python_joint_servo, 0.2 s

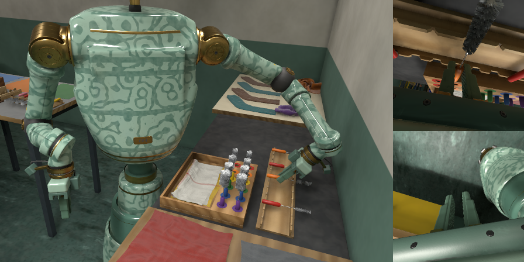R joints -19 20 -13 134 147 123 75, 247 -237 46, 13 -1 -99, -99 9 -13, 15. L joints -9 68 -12 80 132 -106 77, 225 481 52, -33 -48 -81, 83 -56 -1, 13. Torso joints 405. Base. Camera 987 -77 646, -86 26 -43, 27 96 5
right.servo_j([-0.335, 0.347, -0.220, 2.336, 2.561, 2.142, 1.312])
right.gripper.move(0.015)
left.servo_j([-0.159, 1.195, -0.201, 1.401, 2.302, -1.855, 1.349])
left.gripper.move(0.013)
torso.move(0.405)
base.move(0.000, 0.000, 0.000)

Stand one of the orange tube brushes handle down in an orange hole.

right.servo_j([-0.336, 0.345, -0.220, 2.334, 2.561, 2.139, 1.313])
left.servo_j([-0.211, 1.218, -0.147, 1.437, 2.327, -1.860, 1.358])
left.gripper.move(0.010)
base.move(0.000, 0.000, -0.001)
